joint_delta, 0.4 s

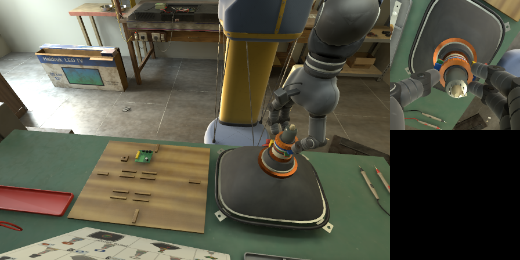R joints 114 14 -123 88 -64 25 -42, 845 -27 266, -2 0 -100, -92 -40 1, 43, tips 0 -34 176, 15 33 178, -15 31 178. Torso joints 718. Base. Camera 1207 -216 625, -71 -9 -70, -11 99 -1

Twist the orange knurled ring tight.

R461522569487433466943485t500508498i500493498m500495498 T498 B500500500
